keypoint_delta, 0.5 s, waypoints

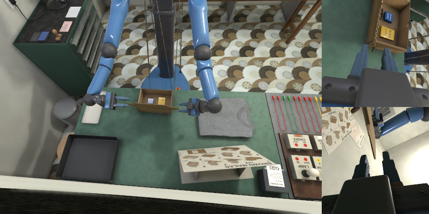R -241 837 448, 99 0 -10, 10 -32 94, 28. L 72 911 440, -68 67 30, 11 -32 94, 28. Base. Camera 1088, -5 90 44, 100 6 0

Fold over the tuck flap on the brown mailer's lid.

R533499497500500500500501501 L478521510499502499499501499 B500500500
